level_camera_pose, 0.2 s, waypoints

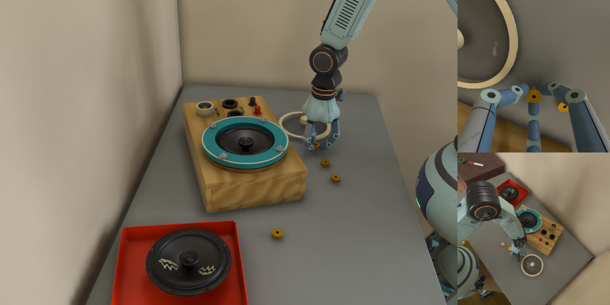R 240 661 981, 0 100 0, 25 0 -97, 19, tips 0 -17 146, 15 8 146, -15 9 146. Base. Camera 688, 0 58 82, 100 -1 0
R560665495500600500525500403019t500500500i500500500m500500500 B500500500

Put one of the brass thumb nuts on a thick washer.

R560657495500600500532500405004t500509496i488493494m512493494
